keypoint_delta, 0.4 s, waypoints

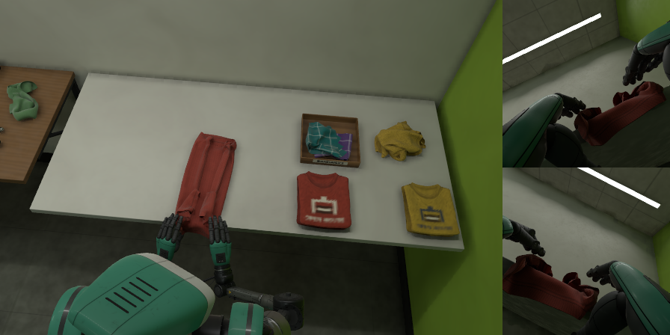R -107 1469 742, -17 9 98, -1 -100 9, 96, tips 15 -12 123, 21 106 124, 4 106 126, -13 107 121, -28 104 103. L -228 1481 758, 36 -4 93, 1 100 4, 96, tips 15 12 123, 21 -106 124, 4 -107 125, -12 -107 122, -29 -105 102. Base. Camera 2262, 2 82 57, 100 -2 0

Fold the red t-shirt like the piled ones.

R500500500t500504501i500498501m500499500r501498500l500499501 L499500498499500501499500501t500496501i500503501m500502500r500502500l501501501
